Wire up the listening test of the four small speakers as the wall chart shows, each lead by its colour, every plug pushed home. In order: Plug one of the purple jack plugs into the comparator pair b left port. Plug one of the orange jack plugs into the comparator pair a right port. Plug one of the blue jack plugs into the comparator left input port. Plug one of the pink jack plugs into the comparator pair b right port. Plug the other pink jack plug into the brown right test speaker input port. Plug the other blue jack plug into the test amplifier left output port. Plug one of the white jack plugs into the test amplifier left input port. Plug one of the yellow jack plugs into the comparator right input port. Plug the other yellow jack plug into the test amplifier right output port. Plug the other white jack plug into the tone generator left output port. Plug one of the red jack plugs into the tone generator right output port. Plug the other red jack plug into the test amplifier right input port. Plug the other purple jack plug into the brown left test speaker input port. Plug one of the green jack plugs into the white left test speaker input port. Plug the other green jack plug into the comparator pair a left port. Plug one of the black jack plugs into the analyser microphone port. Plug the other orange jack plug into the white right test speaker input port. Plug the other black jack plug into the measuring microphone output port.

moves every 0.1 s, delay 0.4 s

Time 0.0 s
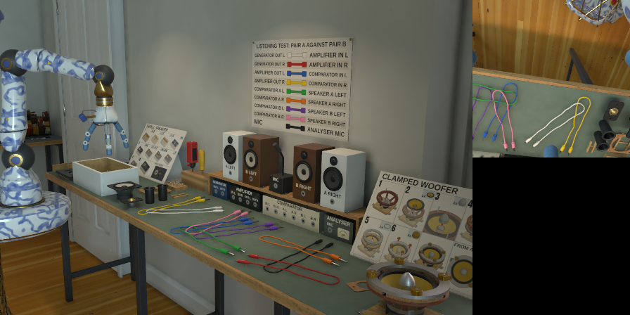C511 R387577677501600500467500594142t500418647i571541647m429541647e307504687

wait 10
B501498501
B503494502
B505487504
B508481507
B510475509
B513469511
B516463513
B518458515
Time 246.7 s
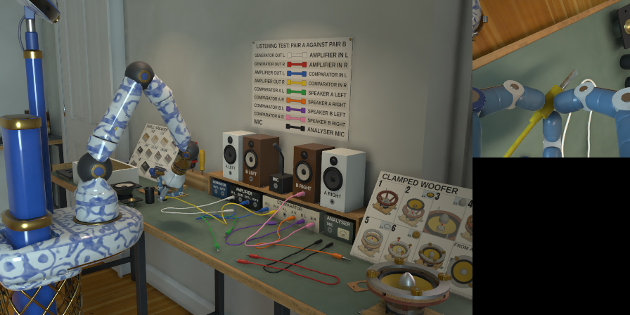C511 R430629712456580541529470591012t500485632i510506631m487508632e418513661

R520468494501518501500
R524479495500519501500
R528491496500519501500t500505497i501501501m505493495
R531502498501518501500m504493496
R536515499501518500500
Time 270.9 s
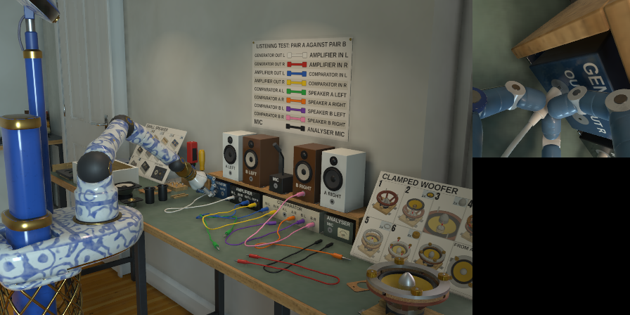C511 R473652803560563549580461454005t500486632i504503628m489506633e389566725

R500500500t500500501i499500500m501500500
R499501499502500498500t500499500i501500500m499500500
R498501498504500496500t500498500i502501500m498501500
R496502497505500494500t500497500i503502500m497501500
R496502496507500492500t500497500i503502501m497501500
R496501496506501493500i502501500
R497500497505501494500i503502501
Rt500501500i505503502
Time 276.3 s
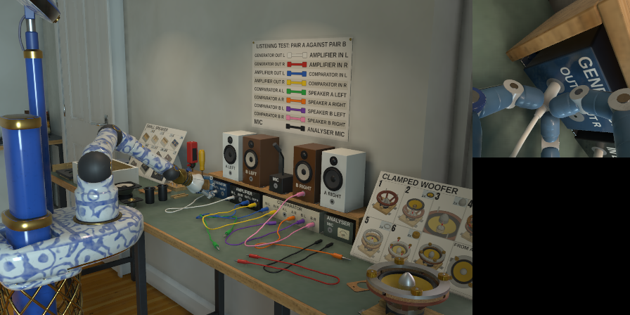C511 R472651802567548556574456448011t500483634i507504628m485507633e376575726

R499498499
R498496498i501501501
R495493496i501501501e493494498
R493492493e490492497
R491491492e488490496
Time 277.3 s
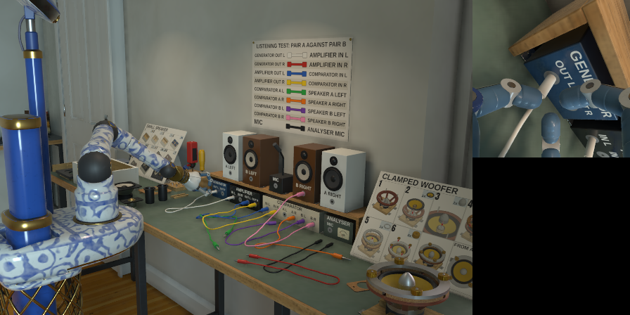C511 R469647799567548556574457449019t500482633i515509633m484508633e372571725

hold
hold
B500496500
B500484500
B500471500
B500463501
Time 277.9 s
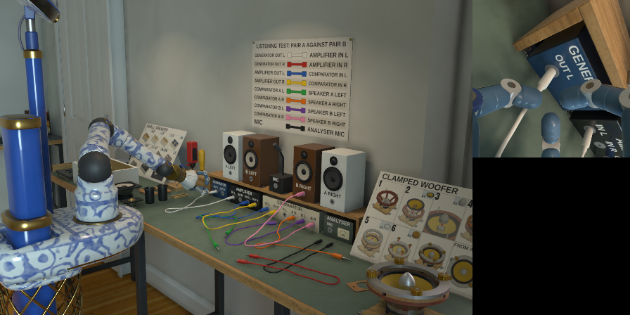C511 R466646797567548556574456449019t500482633i515509633m484508633e369568724

B500465501
B500475500
hold
hold
hold
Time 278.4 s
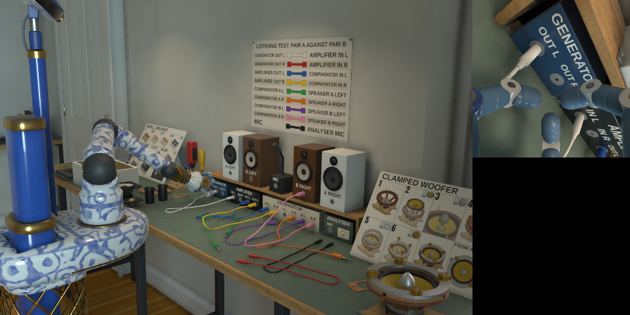C511 R473646788567548556574456449019t500482633i515509633m484508633e376568715

hold
hold
hold
R499497499
R499494497
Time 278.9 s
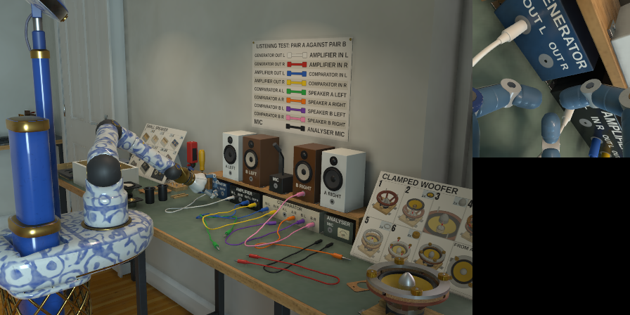C511 R477646784567548556574456449019t500482633i515509633m484508633e380568711

R499491493500498500500
R499489488499496501500
R501487481498493501500
R504486475498491501500
R506487468498488501500
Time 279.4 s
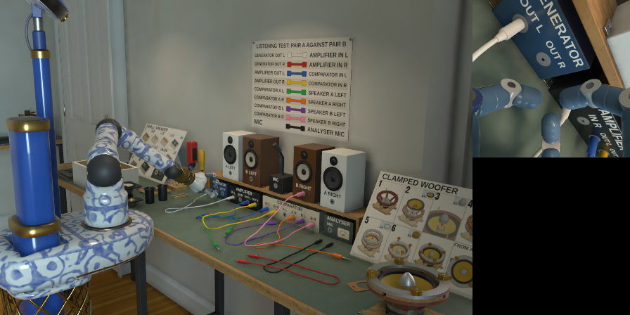C511 R477645783567548556574456449019t500482633i515509633m484508633e380567710

R508488461497486501500e535461482
R511491456496484501500e539466481
R513494453496482501500e543472480
R513497450496482501500e544479481
R514499448496482501500e543486482
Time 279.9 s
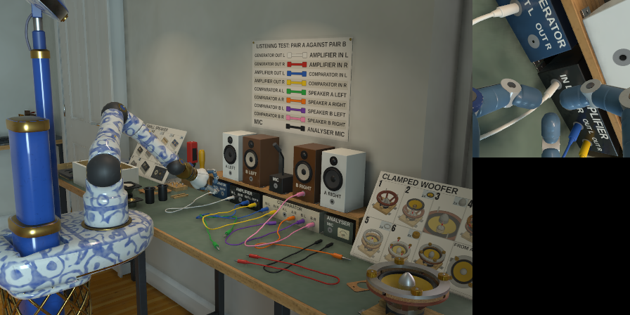C511 R478638772559550563581456461019t500482633i515509633m484508633e390549705

R515500448495481501500e542492484
R515500448495481500500e540497485
R515499447496482500500e540500485
R515500447496482500500e540504486
R515500447495481500500e539508486
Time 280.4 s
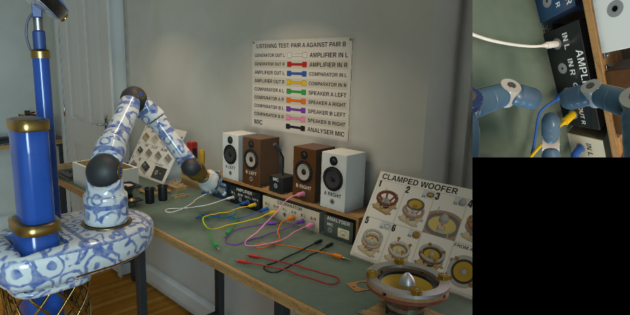C511 R484635746537555575588454490019t500482633i515509633m484508633e410536695

R515500448495481500500e538511486
R515500448495482500500e537513485
R515500448495482500500e536514484
R515500447495482500500e536516482
R515500448496482500500e535517481
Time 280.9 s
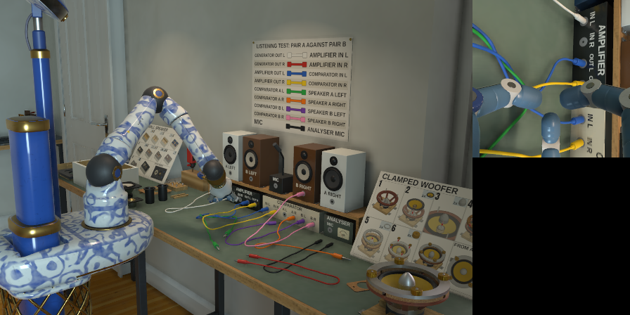C511 R491635718512561578585453524019t500482633i515509633m484508633e431537687

R515500448496481500500e533518479
R515501448495482499500e531519478
R515500448495482499500e528519477
R514500450496482499500e527517474
R514500450496482500500e525512467
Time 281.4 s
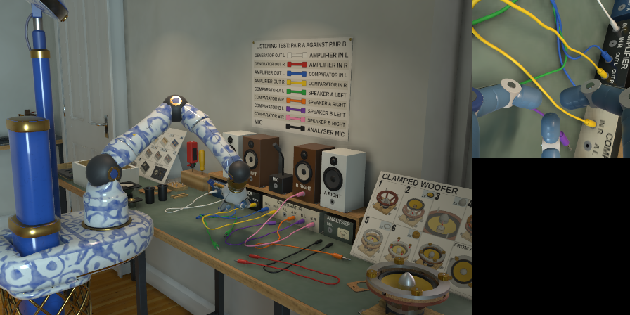C511 R498635690487568572572456554019t500482633i515509633m484508633e450544678

R514500450495483500500e522510465
R514500450495483499500e519509464
R513500450496482499500e517512466
R513501451496482498500
R513504453496483498500
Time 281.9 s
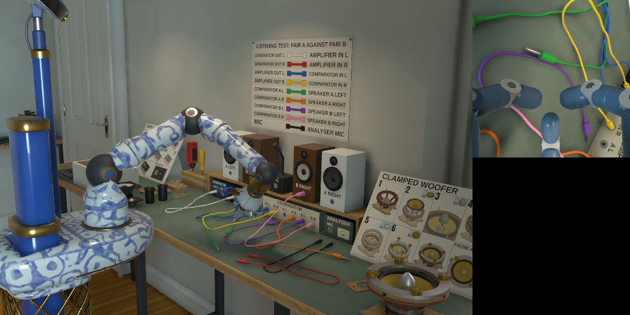C511 R505635662465573558548461578019t500482633i515509633m484508633e465553664

R512506456496484498500
R510508459496484498500
R507510466497486498500
R505511474498489498500
R503511481498491498500
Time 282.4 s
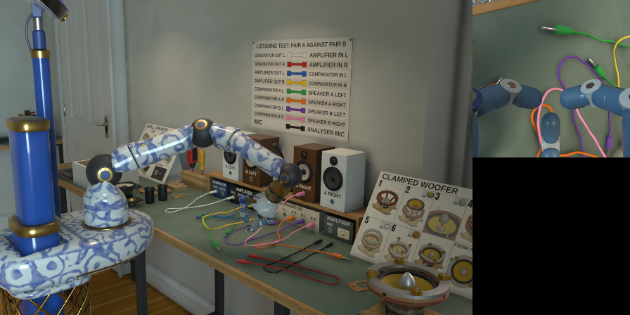C511 R512635634450578538518466592019t500482633i515509633m484508633e475561646

R501510487499493498500
R499507494
R498505497499499500500
R499503499499499500500
hold
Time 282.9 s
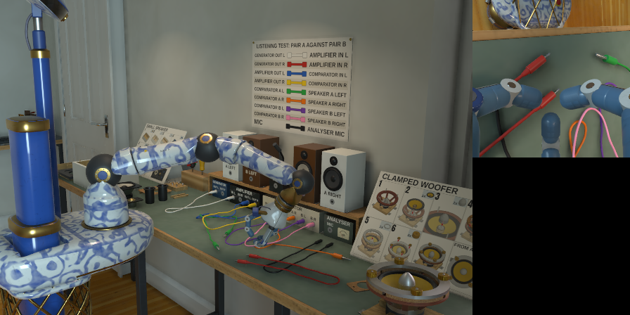C511 R515641616445581522495471595019t500482633i515509633m484508633e479570636

hold
hold
R496502502500501500500
R492505503
R488509504500502500500
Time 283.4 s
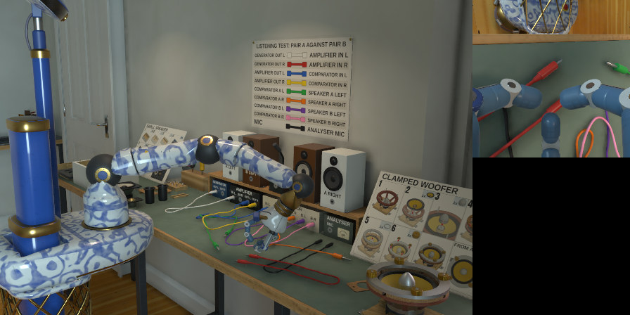C511 R515643614445581519491471595019t500482633i515509633m484508633e479571636

R485512504500503500500
R484513504500503500500
R486513505500502500500
R491511503
R496507502
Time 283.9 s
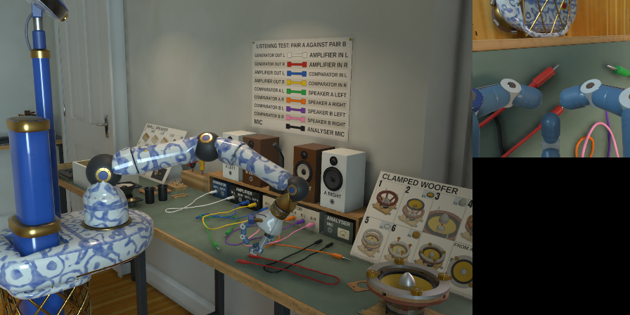C511 R511647615446581521493471595019t500482633i515509633m484508633e478570640

hold
hold
hold
R500502499500501500500
R500505499
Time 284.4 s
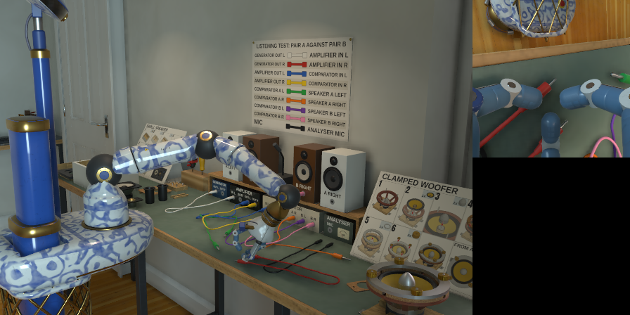C511 R506652617446581522496471596019t500482633i515509633m484508633e477569644

R500508499
R500509499
R500509499
R500508499500501499500
R500505499
R500503500
